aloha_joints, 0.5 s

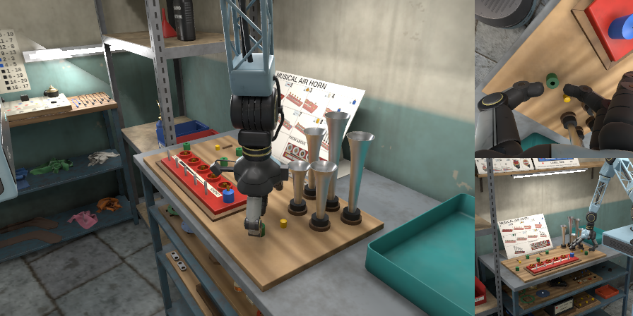R joints 23 51 17 121 -57 10 0, 597 -52 56, 7 7 -100, 72 69 10, 33, tips 0 -29 158, 30 123 158, 0 27 160, -30 125 157. Torso joints 709. Base. Camera 210 -593 523, 48 77 -42, 84 -54 -4
[0.397, 0.895, 0.296, 2.119, -0.987, 0.174, -0.005, 0.22, 0.000, -0.029, 0.158, 0.030, 0.123, 0.158, 0.000, 0.027, 0.160, -0.030, 0.125, 0.157, 0.709, 0.000, 0.000, 0.000]

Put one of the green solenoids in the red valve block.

[0.362, 0.916, 0.256, 2.109, -0.996, 0.144, 0.012, 0.15, 0.000, -0.023, 0.158, 0.030, 0.125, 0.157, 0.000, 0.022, 0.160, -0.030, 0.125, 0.156, 0.709, 0.000, 0.000, 0.000]
